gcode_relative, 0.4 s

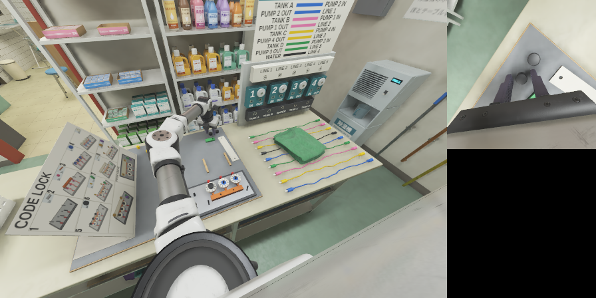R 928 -206 29, 16 -13 -98, -64 -77 0, 37. Base. Camera 244 -29 630, 64 -24 -73, -36 -93 0

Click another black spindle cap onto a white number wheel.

G91 G1 X0.0 Y0.0 Z0.0 A0.0 B0.0 C0.0 S13.9
